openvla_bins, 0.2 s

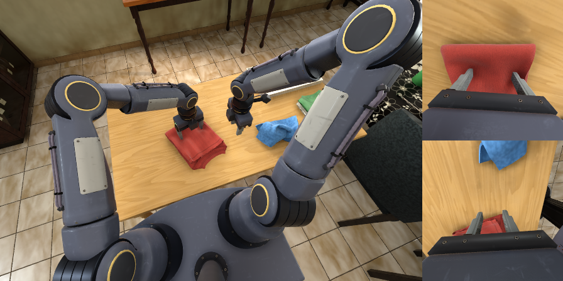R 100 -54 745, 0 48 88, 33 83 -45, 44. L -88 -41 822, 0 48 88, 84 -47 26, 89. Base. Camera 726, 0 -48 -88

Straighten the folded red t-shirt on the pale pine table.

129 131 128 128 128 128 102 132 127 129 127 135 141 206 128 128 128
